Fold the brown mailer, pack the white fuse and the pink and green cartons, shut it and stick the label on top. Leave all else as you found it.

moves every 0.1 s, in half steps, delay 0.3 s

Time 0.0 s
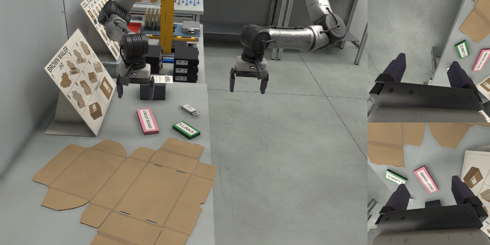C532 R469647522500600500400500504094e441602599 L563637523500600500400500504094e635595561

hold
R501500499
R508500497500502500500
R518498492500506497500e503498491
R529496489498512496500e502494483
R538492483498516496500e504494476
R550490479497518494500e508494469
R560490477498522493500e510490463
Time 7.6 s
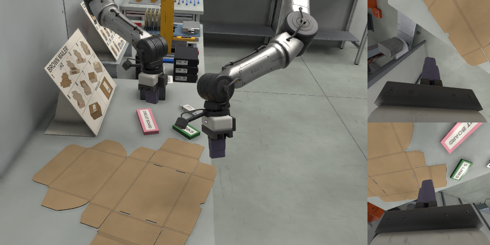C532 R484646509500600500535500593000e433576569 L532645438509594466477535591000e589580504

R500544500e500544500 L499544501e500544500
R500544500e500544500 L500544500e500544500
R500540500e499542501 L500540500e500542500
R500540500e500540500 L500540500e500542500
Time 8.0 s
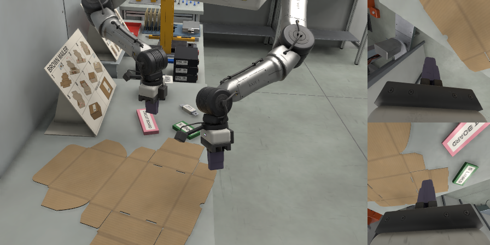C532 R484655509500600500535500593000e433586569 L531655438509594466477535591000e588589504

R500540500e500540500 L500540500e501540499
R500542500e500542500 L500542500e500542500
R500542500e500542500 L500542500e500542500
R500542500e500542500 L500542500e500542500
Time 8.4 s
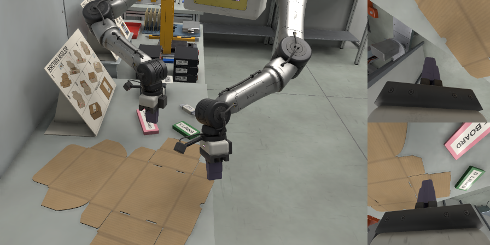C532 R484665509500600500535500593000e433597569 L531665438509594466477535591000e588601504

R500540500e500540500 L500540500e501542499
R500542500e500542500 L500540500e500542500
R500540500e500540500 L500540500e500540500
R500536500e497538500 L500536500e501538499
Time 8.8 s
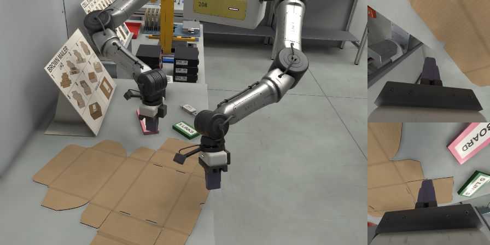C532 R484674509500600500535500593000e433606569 L531674438509594466477535591000e588610504

R500524500e496530499 L500524500e506532497
R500512500e497518500 L500512500e506518497
hold
hold
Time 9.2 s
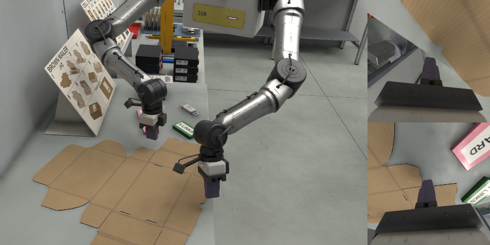C532 R484682509500600500535500594000e433614569 L531681438509594466477535591000e589618504

hold
L500502500
hold
R497520500 L499520499
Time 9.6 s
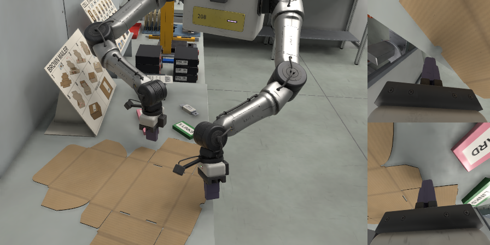C532 R484682509500600500536500593000e432614569 L531681438509594466477535591000e589618503

R497546500 L497546497497500500500
R499550501 L499552499
R500534503 L499534501
R500516497 L499516499
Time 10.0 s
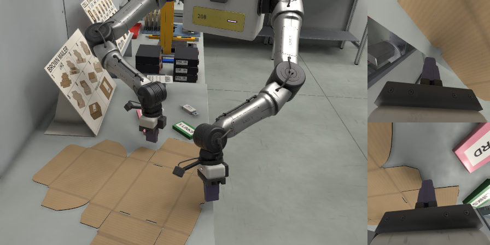C532 R483686509500600500535500594000e434617569 L531686437509593466477536591000e587620505

L499512499
hold
hold
R503504494 L497506500
R504500490 L494500500
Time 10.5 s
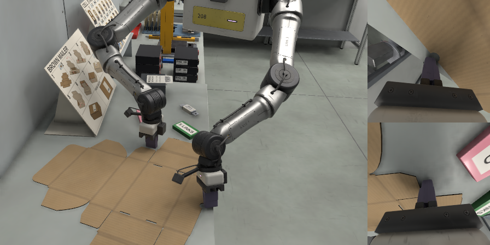C532 R484690509500600500535500594000e435618570 L531689437509593465477536590000e585621506

R507500484 L487500502
R505500483 L483500503
R495500487500496500500 L487500507501498501500
R484500491500492500500 L497500509503492500500
R480500492500490500500 L502500507503490500500
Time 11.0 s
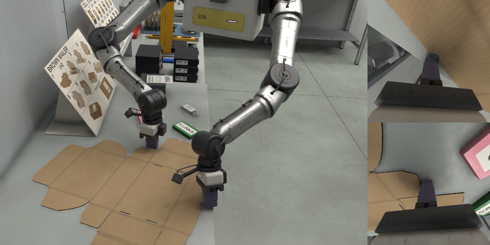C532 R484690508500600500535500594000e436619569 L530689438509593465477536590000e584621506

R476500491499490501500 L500500508501490501500
R471500490499488501500 L500500511504488501500
R468500487500486500500 L502500513506486503500
R466500484500484500500e493486496 L500502514507484504500
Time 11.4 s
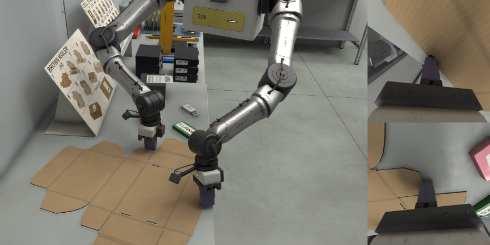C532 R481690505500600500530500595000e436618568 L529689439510594467472535590000e583621506

R463500484500484500500 L501502517509482503500
R461500483500482500500 L498502520510482504500
R463500481500480500500 L498500523511480505500
R458500477500478500500 L498502526514478508500
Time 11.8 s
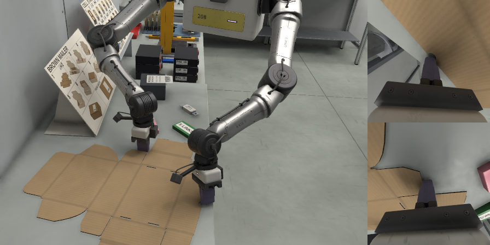C532 R475690502500600500520500598000e434616568 L529689442512595472462530587000e583622506

R455498474500476500500 L494502530517476511500
R454500473500476500500 L491502533520476514500
R458500472500474500500 L490502534522476518500
R459500467499472499500 L493502540519472515500
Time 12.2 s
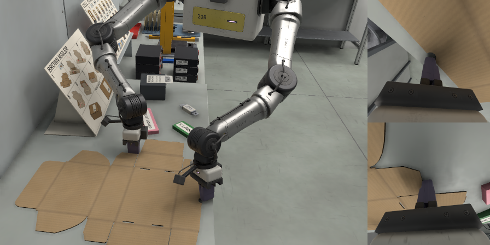C532 R466690498500600500505500600000e434614567 L529689447511598483448520583000e584623507

R455500463499468499500 L490502546513468512500
R451498462500464500500 L482502554507466507500
R452498460499462501500 L478500559503464503500e522520512
R456498459497462503500 L478500562501464501500
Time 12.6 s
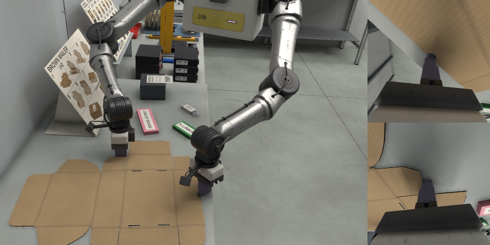C532 R456690492500600500486500599000e436613565 L528690454502600498431503572000e588627508

R463498457496464507500 L478500562500464503500
R472498463492468514500 L479502557500468503500
R478496468488470519500 L479500552501472501500
R481496471486472520500 L479500549500474500500
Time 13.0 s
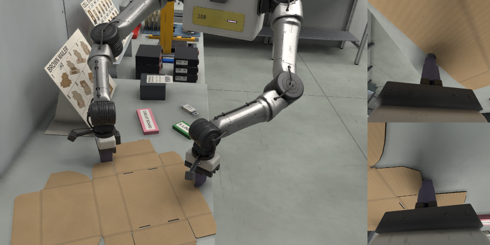C532 R445689484498600500460500592000e443612559 L524690466501600500414501552000e592631511

R482496472486472517500 L480500547500474500500
R486498474486474515500e501494493 L481500543499476501500
R489498476489478512500 L483502542500478503500
R492498479490480510500 L483500539501480501500
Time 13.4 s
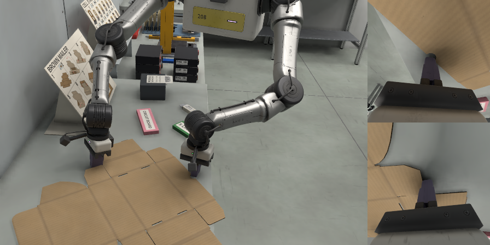C532 R439689478486598490441499581000e445612558 L520690477501600500405501533000e593636514

R495498479492480509500 L483502539500480500500
R497498480490478507500 L481502537500480500500
R499498483492478506500 L483500539500480500500
R501500484492480506500 L481500537500480500500
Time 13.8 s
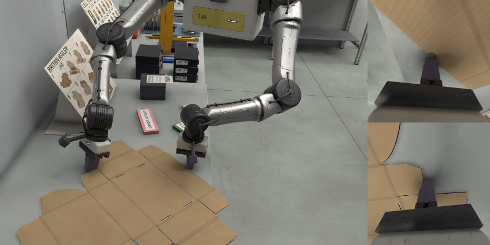C532 R437688473480596480429500570000e445611557 L517689485500600500401500517000e592639518

R502500483493480504500 L481500537500480500500
R505500483493480504500 L481500537500480500500
R507500484493480504500 L481500537499480501500
R507502487494480503500 L481500537499480501500
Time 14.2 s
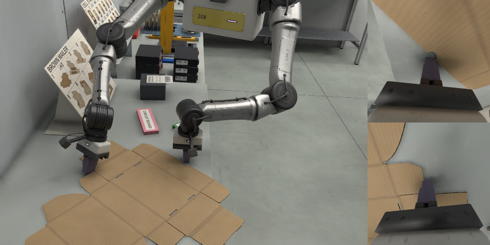C532 R436688469478593471419500559000e445611557 L513690493501600500400501502000e590643521

R505502489493480502500 L484502537500480500500e490510513
R510502487493480502500 L483502536500480500500
R512502487496480502500 L483500536501482501500
R515502490496480502500 L483500539501480501500
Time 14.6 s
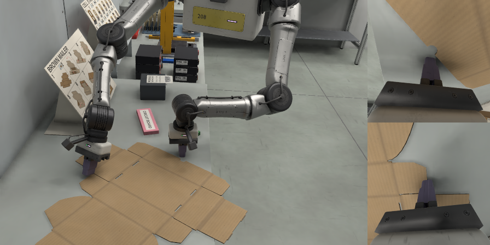C532 R437687466480591465412499548000e446611557 L510690500500600499401500489000e588645525

R517502491497480503500 L484500537500480500500
R518502492499480504500 L481500537500480500500
R520502491500482506500 L484502537501480499500
R522502494502482507500 L484502537501480499500
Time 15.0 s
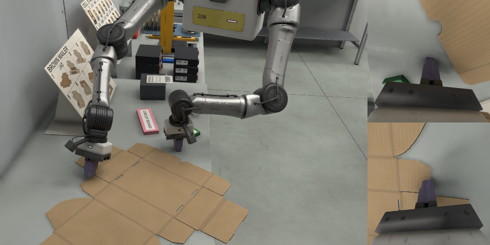C532 R439687464485590458406500533000e446612557 L506690509500600500404499472000e585649529

R523504496502482507500 L484500534500482500500
R511502497 L491500524500488500500
R503504497 L498500514
R494506495500500500500 L505504510
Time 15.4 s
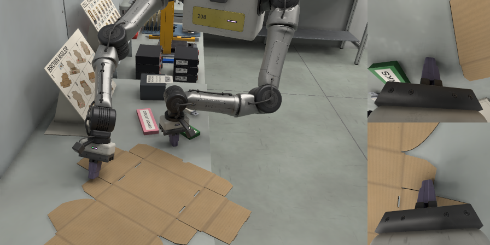C532 R443687462487589457402495520000e447612556 L502690517500600500409500459000e581651534

R490508493 L503506511
R490510496 L503506511
hold
hold
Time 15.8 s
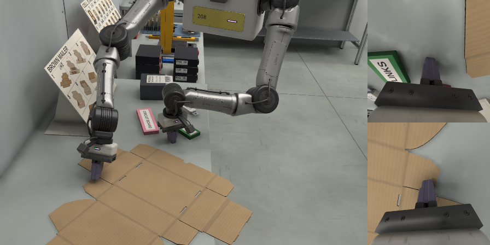C532 R443687461488589457401494516000e449612556 L501690520500600500411500455000e581652536

hold
R499494504 L507474498
R497478506e477478501 L517444485500504500500
R496470502500506500500 L533446454500516500500
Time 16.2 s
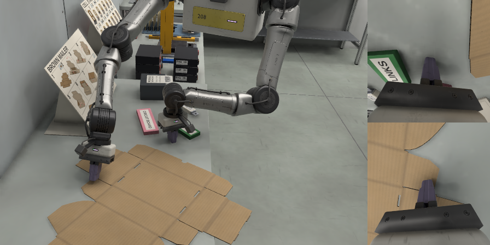C532 R442687460488589456401494516000e450613555 L501690520500600500411500455000e581652536

R490472496499514499500 L550472423500530500500
R490484499497520497500 L568490405500542500500e560464442
R487492505497522497500 L573498402500548500500e566458441
R483498506497524497500 L573502399500550500500
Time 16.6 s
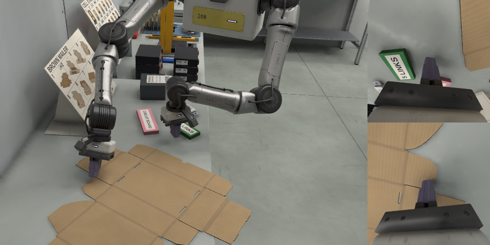C532 R441683461486589457402494519000e446609556 L506681514500600500407500462000e587649529

R482500505497524497500 L573500396500550500500
R482502505497524497500 L573500396500548500500
R485504505497524497500 L575500394500548500500
R485510505497522497500 L575500394499550499500
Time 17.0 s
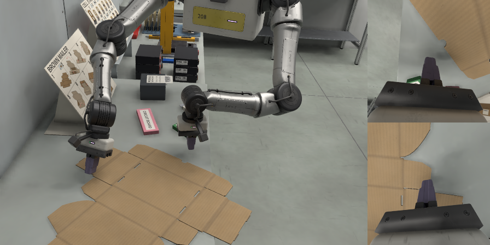C532 R438681461481589458406497535000e445608556 L521681493500600500400500496000e600640518

R489514503498520496500 L573500396499550499500
R493516502500512497500 L572502400500548500500
R497516500500506500500 L568506405500546500500
R499514501 L553524426500532500500
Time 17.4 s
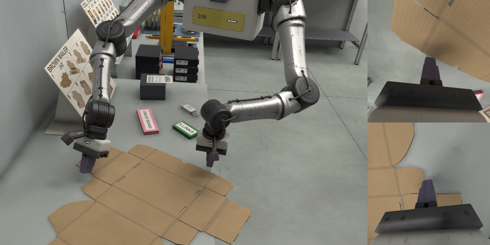C532 R436682462476588459413499549000e445609556 L535681474500600500404500527000e607634513

R501514501 L533542454500518500500
R499516501 L515550481
R499516501 L504546496497504500500
R500510500 L501530501
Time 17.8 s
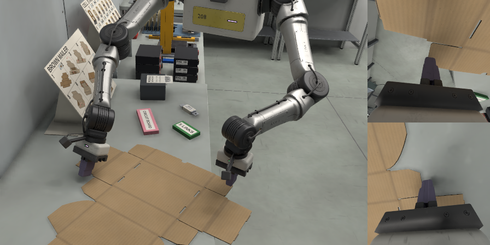C532 R435686462475588460416500554000e449611555 L549684453500600501417500556000e609627508

L499512501
hold
hold
R504504501 L500500503
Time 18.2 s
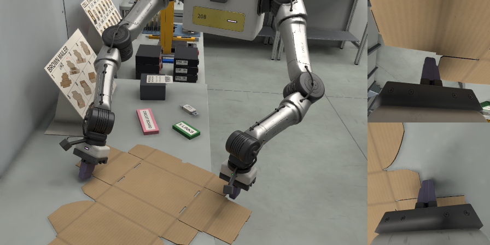C532 R435688462475588461416500554000e450612555 L551692452500600500419500558000e607629509

R509502503 L499500504
R516502504 L495500506
R520502505501498499500 L495500509501498499500
R516502504501496499500 L498500514501496499500
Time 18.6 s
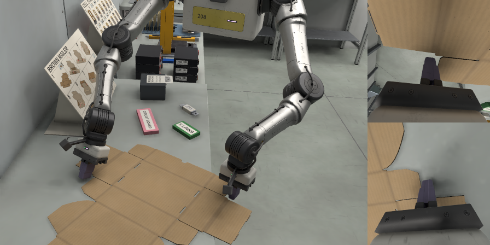C532 R435688462475588461416500554000e450612555 L550692452500600500419500558000e607629509

R507502501500496500500 L502500521500496500500
R503502500500494500500 L505500527500494500500
R503502500500492500500 L505502530500492500500e526504505
R503502500500490500500 L504500534500490500500
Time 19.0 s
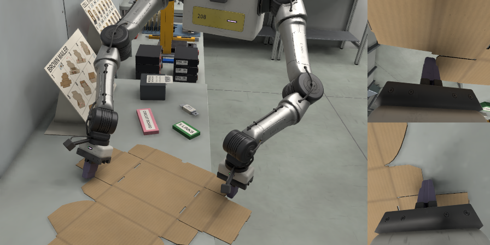C532 R437688463476589461415500552000e449612555 L549692454500600500418500557000e608630510

R504502498500490500500 L504500539500490500500
R506502497501488499500 L504502548501488501500
R507502498501486499500 L503502552501486501500
R508502497500484500500 L504500554500486500500
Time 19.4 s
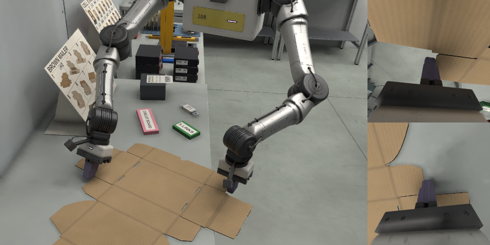C532 R438688463478589459412500547000e448612556 L550691461500600499414500552000e614631512

R510502498500486500500 L502500554500486500500
R510502498500486500500 L502502554500486500500
R510502498500486500500 L500500555500486500500
R511502500500486500500 L500500555501486501500
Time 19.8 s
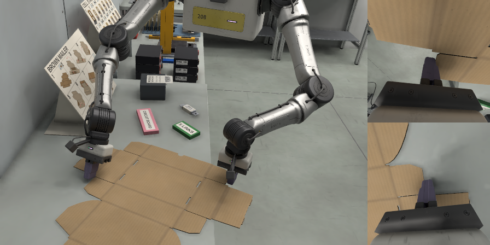C532 R439688462482589458408500538000e448613556 L551692472500600499410500543000e620635516

R513502498500486503500 L500502555503486500500
R514502500502486504500 L499502554501486499500
R514502500503486506500 L497500555500486500500
R514502500503486506500 L495500555500486500500
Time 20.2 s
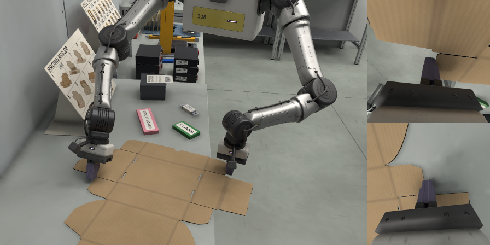C532 R440688462486589456404499529000e447613557 L551692483500600500406500533000e624638520

R516502498503486503500 L496500551500486500500
R510502498501492501500 L498502531
R503502497 L503500511501496501500
R494504495 L507500498
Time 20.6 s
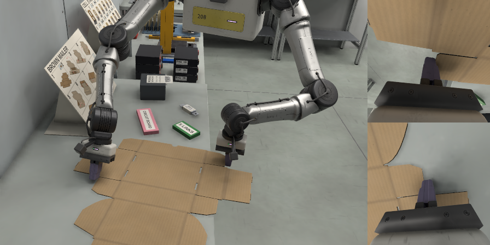C532 R443688462486589456402494519000e448613556 L550692495500600500403500523000e627641524

R488506492500500500500 L510500498
R488506492
L503500497
hold
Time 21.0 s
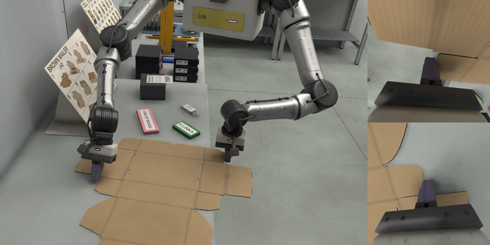C532 R443688461488589457401494516000e450613555 L551692497500600500402500520000e628642525

hold
R493484487498494496500 L497468489
R494466480500490489500 L495440473
R497468480498492490500 L490448441
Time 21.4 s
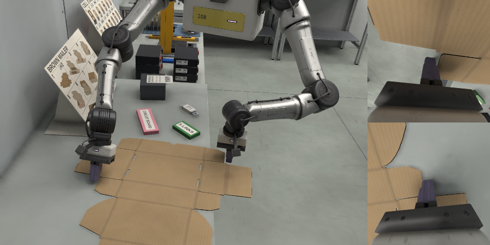C532 R442688461488590457401494516000e450613555 L552692497500600500402500520000e629641525

R500486492 L486478413500502500500e466472463
L483496393
L481502383
L479506376
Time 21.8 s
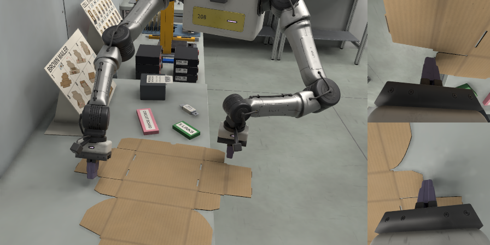C532 R442683458495590456401500511000e451612554 L550683489500600500402500520000e625637519

L479504376
L481504380499502499500
L483504390
L486504416
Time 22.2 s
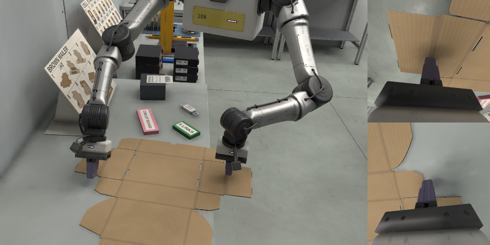C532 R442683458495590456401500511000e451611554 L547684464500600501402500521000e610631511

L491504442
L496504472
hold
hold
